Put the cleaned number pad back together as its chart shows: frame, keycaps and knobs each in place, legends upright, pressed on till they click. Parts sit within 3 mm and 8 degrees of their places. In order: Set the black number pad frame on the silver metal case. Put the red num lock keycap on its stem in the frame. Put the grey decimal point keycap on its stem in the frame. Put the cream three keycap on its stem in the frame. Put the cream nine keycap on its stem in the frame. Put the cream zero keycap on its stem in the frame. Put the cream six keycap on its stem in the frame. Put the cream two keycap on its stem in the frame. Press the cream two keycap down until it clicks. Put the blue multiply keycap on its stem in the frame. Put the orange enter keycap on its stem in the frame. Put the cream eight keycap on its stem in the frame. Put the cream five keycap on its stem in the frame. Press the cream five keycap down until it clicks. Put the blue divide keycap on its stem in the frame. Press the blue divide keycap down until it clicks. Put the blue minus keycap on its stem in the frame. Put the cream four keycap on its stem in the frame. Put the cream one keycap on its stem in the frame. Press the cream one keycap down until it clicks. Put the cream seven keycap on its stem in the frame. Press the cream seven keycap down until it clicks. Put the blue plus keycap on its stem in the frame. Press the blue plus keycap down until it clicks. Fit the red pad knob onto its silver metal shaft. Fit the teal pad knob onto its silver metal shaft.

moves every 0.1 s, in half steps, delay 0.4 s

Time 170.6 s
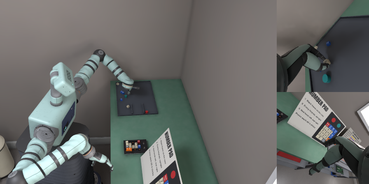C539 R460779435500600500598500480081t513490603i518589604m503590605e381744390 L486826642500600506509506401005t513473605i513449605m506462553e431746645

L515498417505444504500e590498440
L514496414505440504500e585508436
L512496414505438504500
L512498414503440503500
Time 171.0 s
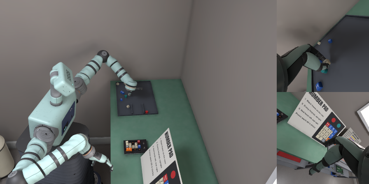C539 R460779435500600500598500480081t513490603i518589604m503590605e381744390 L488825634498600508530508405005t513473605i513449605m506462553e439745641

L512498414503440505500
L511498416503440505500
L511498416501440504500
L511498416500438506500
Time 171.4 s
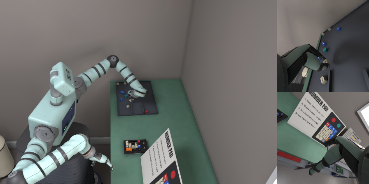C539 R460779435500600500598500480081t513490603i518589604m503590605e381743390 L491824614491599510569513429005t513473605i513449605m506462553e457746628

L509498415500438506500
L509498417499440504500
L506498418499438504500
L506498418498438506500
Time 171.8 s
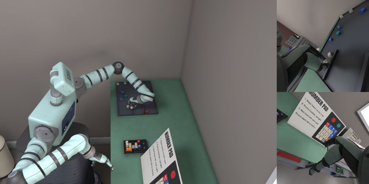C539 R460779435500600500598500480081t513490603i518589604m503590605e381743390 L494824595483598506593518468005t513473605i513449605m506462553e467753617

L506496418496438505500
L504494418494438505500
L504488418494438505500
L503486417495438503500
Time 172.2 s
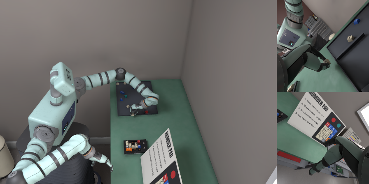C539 R460779435500600500598500480081t513490603i518589604m503590605e381743390 L496824575477597498596523514005t513473605i513449605m506462553e471762612

L502486419495438503500
L502486419493436502500
L501492416491436501500
L499496416491436501500
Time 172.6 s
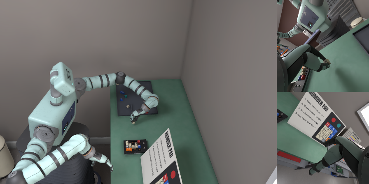C539 R460779435500600500598500480081t513490603i518589604m503590605e381743390 L498823555477596485579527555005t513473605i513449605m506462553e471771613

L498496418492438500500
L498496420492438498500
L498498424492442498500e500500500
L497498434492450498500e509488492
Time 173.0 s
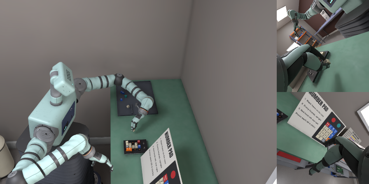C539 R460779435500600500598500480081t513490603i518589604m503590605e381743390 L498821536484595473545532584005t513473605i513449605m506462553e468777617

L496498453492464498500e509484490
L495496469495478496500e509486490
L498494487497488497500e504492495
L499496497e501500498
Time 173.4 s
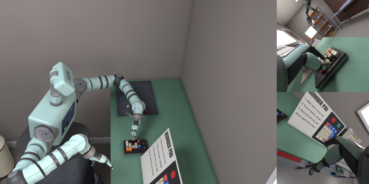C539 R460779435500600500598500480081t513490603i518589604m503590605e381743390 L498822518497594465504535594005t513473605i513449605m506462553e467780618

Le501500498
L497498501
hold
L497498501
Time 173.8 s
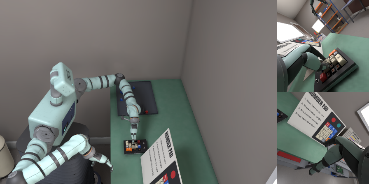C539 R460779434500600500598500480081t513490603i518589604m503590605e381744390 L498821512503593462491538592005t513473605i513449605m506462553e468776616

L497504501t501493498i501507498
L497508501t501494498i501506498m500500501
L497510501t501495499i501505499m499501502
L497510501m499501503
Li501504499
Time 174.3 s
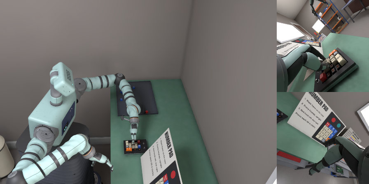C539 R460779434500600500598500480081t513490603i518589604m503590605e381743390 L498822512504593462491538592005t513473605i513449605m506462553e468776616

L497500501t500495499m500500502
Lt500496499m500500502
Li500505499
hold
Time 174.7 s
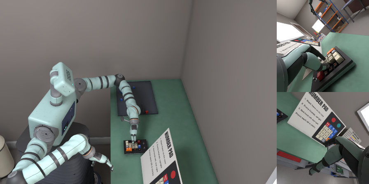C539 R460779434500600500598500480081t513490603i518589604m503590605e381743390 L498824512504592462491538592005t513473605i513449606m505463555e468778616

Lm500500501
Lt500497499i500503499
L500498500t500499500i500501500
Lt500501500i500499500m500500499
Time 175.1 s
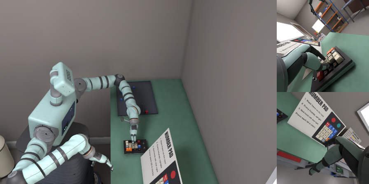C539 R460779434500600500598500480081t513490603i518589604m503590605e381743390 L498825512504592462491538592005t513473605i513448606m505463557e468778616

Lt500501500i500498500
Lt500502500i500498500
Lt500503500i500497500
Lt500506500i500496500
Lt500507500
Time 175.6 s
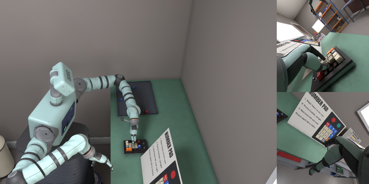C539 R460779434500600500598500480081t513490603i518589604m503590605e381743390 L498825512504592462491538592006t513474605i513448606m505463558e468778616

Lt500507500
L497498501t500507501
Lt500508501
L498498499
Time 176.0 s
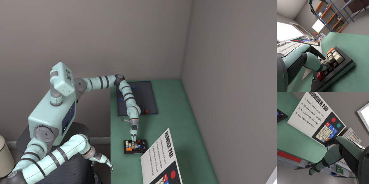C539 R460779434500600500598500480081t513490603i518589604m503590605e381743390 L498825512504593462491538592008t513474605i513444606m505463557e468778616

L498496499t500508501
L497496497
L497496497t500507501
L497490501506500500500t500506501
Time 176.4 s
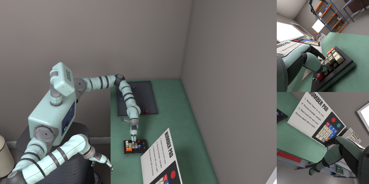C539 R460779434500600500598500480081t513490603i518589604m503590605e381743390 L498824512504593462491538592011t513476604i513442606m505464557e468778616

L499482502513500500500
L508480488522500503500
L513482477529500503500t500496500i500501500m500500502
L510488482520500502500t500494499m500499503
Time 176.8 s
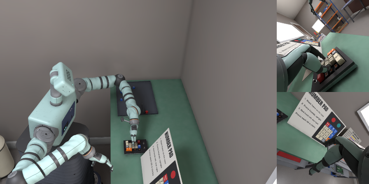C539 R460779434500600500598500480081t513490603i518589604m503590605e381743390 L498824511504593462491538592015t513480605i513442606m505464557e469777615

L502492494t500494499i500501499m500499503
Lt500496499m500500502
Lm500500502
hold
